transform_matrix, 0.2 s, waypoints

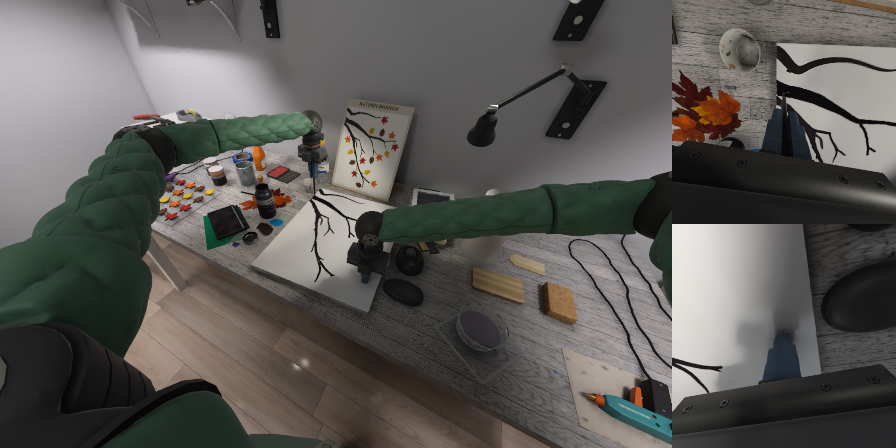R 576 103 789, 0 0 -100, -6 -100 0, 0. L 924 431 897, -1 0 -100, -25 -97 0, 7. Base. Head 21 41. Camera 143 35 1389, 70 27 -66, 35 -93 0
right matrix: 0.998 -0.059 0.001 0.576 -0.059 -0.998 0.003 0.103 0.001 -0.003 -1.000 0.789; gripper: 0.000
left matrix: 0.968 -0.250 -0.008 0.924 -0.250 -0.968 0.005 0.431 -0.008 -0.002 -1.000 0.897; gripper: 0.007
base: 0.000 0.000 0.000
head: 0.363 0.710

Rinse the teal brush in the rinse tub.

right matrix: 0.998 -0.060 0.001 0.575 -0.060 -0.998 0.002 0.103 0.001 -0.002 -1.000 0.786
left matrix: 0.966 -0.258 0.001 0.923 -0.258 -0.966 0.000 0.429 0.001 0.000 -1.000 0.894; gripper: 0.000
head: 0.351 0.705
